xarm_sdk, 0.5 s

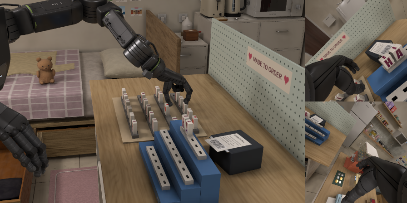R 380 -423 303, 0 0 -100, 100 0 0, 81, tips 13 -10 103, 18 89 104, 3 90 105, -11 90 102, -24 88 86. L 616 208 157, 14 4 -99, -95 -27 -15, 36, tips 13 -15 104, 20 -63 105, 6 -64 105, -8 -34 55, -18 -33 50. Base. Camera 650 -930 627, -9 92 -38, 99 10 1
right.set_servo_cartesian([379.5, -423.4, 302.9, -179.9, -0.1, 90.0])
right.set_gripper_position(850)
right.move_thumb(12.5, -10.4, 103.3)
right.move_index(17.7, 89.0, 104.3)
right.move_middle(3.3, 89.6, 105.3)
right.move_ring(-10.5, 89.9, 102.2)
right.move_little(-23.7, 87.8, 85.8)
left.set_servo_cartesian([615.8, 208.4, 157.1, -171.6, -0.3, -74.0])
left.set_gripper_position(379)
left.move_thumb(12.8, -15.1, 104.1)
left.move_index(20.3, -63.4, 105.1)
left.move_middle(5.7, -63.9, 104.8)
left.move_ring(-8.5, -34.2, 55.0)
left.move_little(-17.9, -33.0, 50.1)
base.move(0.0, 0.0, 0.0)

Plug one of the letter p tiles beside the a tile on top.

right.set_servo_cartesian([379.4, -423.4, 303.0, -179.9, 0.0, 90.0])
left.set_servo_cartesian([583.0, 340.4, 138.0, -170.8, 0.1, -74.0])
left.set_gripper_position(378)
left.move_thumb(13.1, -15.1, 103.8)
left.move_index(20.3, -63.5, 105.1)
left.move_ring(-8.5, -34.2, 54.8)
left.move_little(-17.3, -33.1, 49.6)
base.move(-0.1, 0.1, 0.0)
